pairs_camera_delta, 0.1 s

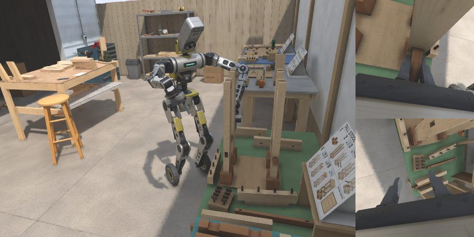R 34 -26 1471, 47 82 33, 85 -31 -42, 59. L 416 90 1919, -15 95 -28, -95 -6 31, 19. Base. Camera 1107, -7 -91 -40

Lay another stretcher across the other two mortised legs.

R: position x=+0 y=+0 z=+0 rotation rx=+0.1 ry=+0.0 rz=+0.0 | L: position x=-2 y=+1 z=-3 rotation rx=-0.2 ry=+0.1 rz=+0.2 grip=-19 | base forward=+0 left=+0 turn_left=+0.0
